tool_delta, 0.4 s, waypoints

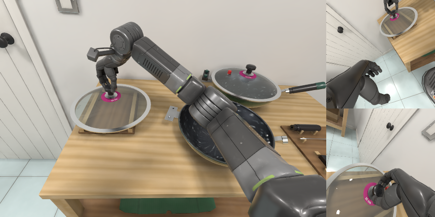R -181 336 520, 0 100 0, -79 0 62, 35, tips 20 22 125, 20 72 126, 2 70 126, -10 42 62, -22 41 56. L -387 259 106, 5 96 -26, 16 -26 -95, 67, tips 15 -6 124, 21 -88 126, 4 -87 125, -12 -88 122, -27 -87 110. Base. Head -30 33. Camera 460, 4 64 77, 100 -7 0

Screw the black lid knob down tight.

R500500499500500501505t505497499i497505499m494502499r500500500l501500499 L500500500500501500499t500499500i500499500m500500500l499496499 B500499500
